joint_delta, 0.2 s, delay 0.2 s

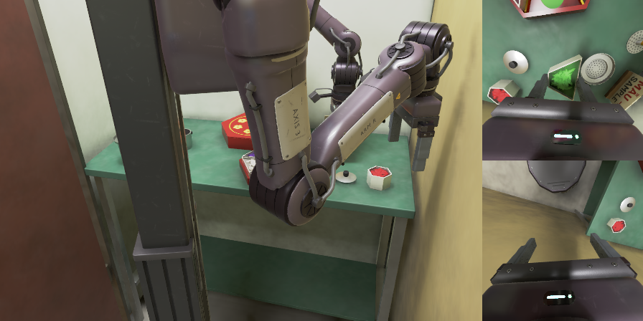R joints 4 -5 -38 108 -4 -115 41, 375 24 248, 0 0 -100, 0 100 0, 110. L joints 53 71 -96 90 -48 -12 104, 363 420 73, 0 1 -100, 3 100 1, 56. Torso joints 918. Base. Camera 37 -652 642, 2 87 -50, 100 -5 -5

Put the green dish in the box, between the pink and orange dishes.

R501500500500500500500500 L477596447646566442101496 B500500500
